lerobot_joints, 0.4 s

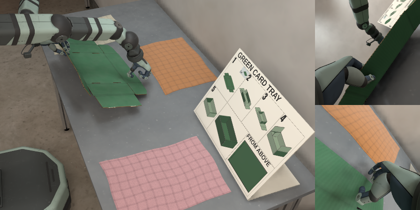R joints 80 -12 25 21 34 -34 -22, 635 -71 28, -34 0 -94, 94 1 -34, 25, tips 13 13 91, 13 65 91, 6 36 62, -9 34 56. L joints 54 31 83 135 56 112 -31, 376 68 118, 51 -3 -86, -86 4 -51, 0, tips 14 -32 104, 18 -42 105, 2 -39 105, -10 -37 102. Torso joints 794. Base. Camera 317 -1219 982, 25 69 -68, 95 -32 2
{"right_j1.pos": 80.5, "right_j2.pos": -12.4, "right_j3.pos": 25.0, "right_j4.pos": 20.6, "right_j5.pos": 33.7, "right_j6.pos": -34.3, "right_j7.pos": -22.4, "right_grip.pos": 31, "right_thumb_x.pos": 13.4, "right_thumb_y.pos": 12.8, "right_thumb_z.pos": 90.7, "right_index_x.pos": 13.3, "right_index_y.pos": 65.4, "right_index_z.pos": 91.4, "right_middle_x.pos": 5.6, "right_middle_y.pos": 36.1, "right_middle_z.pos": 62.0, "right_ring_x.pos": -8.6, "right_ring_y.pos": 34.0, "right_ring_z.pos": 55.6, "left_j1.pos": 54.0, "left_j2.pos": 31.5, "left_j3.pos": 82.6, "left_j4.pos": 135.4, "left_j5.pos": 56.4, "left_j6.pos": 111.8, "left_j7.pos": -30.8, "left_grip.pos": 0, "left_thumb_x.pos": 14.1, "left_thumb_y.pos": -32.0, "left_thumb_z.pos": 103.8, "left_index_x.pos": 17.7, "left_index_y.pos": -41.8, "left_index_z.pos": 105.4, "left_middle_x.pos": 2.3, "left_middle_y.pos": -39.5, "left_middle_z.pos": 104.7, "left_ring_x.pos": -10.3, "left_ring_y.pos": -37.4, "left_ring_z.pos": 101.8, "t1.pos": 794.5, "forward.pos": 0.0, "left.pos": 0.0, "turn_left.pos": 0.0}

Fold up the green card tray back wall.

{"right_j1.pos": 81.1, "right_j2.pos": -12.2, "right_j3.pos": 21.8, "right_j4.pos": 20.5, "right_j5.pos": 30.9, "right_j6.pos": -36.5, "right_j7.pos": -19.7, "right_grip.pos": 31, "right_thumb_x.pos": 13.3, "right_thumb_y.pos": 12.9, "right_thumb_z.pos": 90.6, "right_index_x.pos": 13.3, "right_index_y.pos": 64.7, "right_index_z.pos": 91.4, "right_middle_x.pos": 5.6, "right_middle_y.pos": 36.1, "right_middle_z.pos": 62.1, "right_ring_x.pos": -8.6, "right_ring_y.pos": 34.2, "right_ring_z.pos": 55.9, "left_j1.pos": 57.2, "left_j2.pos": 33.1, "left_j3.pos": 82.8, "left_j4.pos": 138.8, "left_j5.pos": 58.0, "left_j6.pos": 109.9, "left_j7.pos": -31.0, "left_grip.pos": 0, "left_thumb_x.pos": 15.2, "left_thumb_y.pos": -65.9, "left_thumb_z.pos": 82.9, "left_index_x.pos": 14.4, "left_index_y.pos": -17.7, "left_index_z.pos": 91.4, "left_middle_x.pos": 4.5, "left_middle_y.pos": -31.1, "left_middle_z.pos": 99.7, "left_ring_x.pos": -9.0, "left_ring_y.pos": -33.6, "left_ring_z.pos": 99.5, "t1.pos": 794.9, "forward.pos": 0.0, "left.pos": 0.0, "turn_left.pos": 0.0}
